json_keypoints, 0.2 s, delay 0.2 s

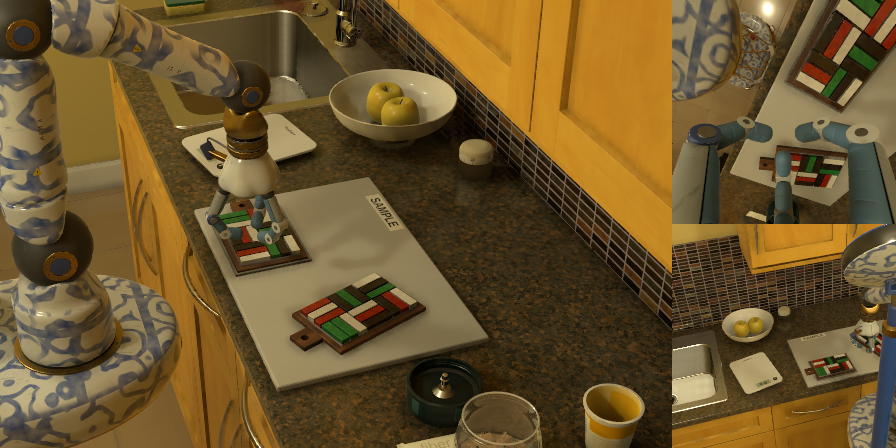R 355 19 113, 0 1 -100, 100 -3 0, 28, tips 0 -22 132, 19 11 133, -19 11 132. Base. Camera 12 -1372 1056, 27 79 -54, 94 -33 -1
{"arm": {"points": [355.1, 18.6, 233.0, 331.4, 20.0, 112.9, 379.6, 18.7, 113.0], "thumb": [0.0, -22.4, 132.3], "index": [19.1, 10.7, 132.5], "middle": [-19.4, 10.6, 132.3]}, "base": [0.0, 0.0, 0.000]}

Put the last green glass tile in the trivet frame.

{"arm": {"points": [354.8, -28.6, 233.8, 330.9, -28.3, 113.8, 378.9, -29.6, 113.8], "thumb": [0.0, -22.2, 132.0], "index": [18.6, 11.1, 132.4], "middle": [-19.5, 10.6, 132.3]}, "base": [0.1, -0.2, 0.000]}
